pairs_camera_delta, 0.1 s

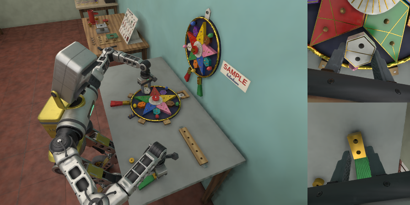R 15 351 866, -1 72 69, 44 62 -64, 31. L -57 -97 1306, 0 71 70, -78 44 -44, 47. Base. Camera 900, 0 -71 -70

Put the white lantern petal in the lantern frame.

R: position x=+0 y=+0 z=+1 grip=+7 | L: position x=+1 y=+1 z=+1 rotation rx=+0.0 ry=-0.4 rz=-0.4 grip=-10 | base forward=+0 left=+0 turn_left=+0.0
